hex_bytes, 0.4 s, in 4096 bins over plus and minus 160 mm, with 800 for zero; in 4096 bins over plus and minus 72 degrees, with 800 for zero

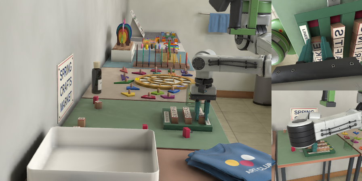R 270 471 1547, 0 100 0, -100 0 5, 24. Base. Camera 508, 1 24 97, 100 -3 0

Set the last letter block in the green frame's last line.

8008007BC800800800A1B800800800
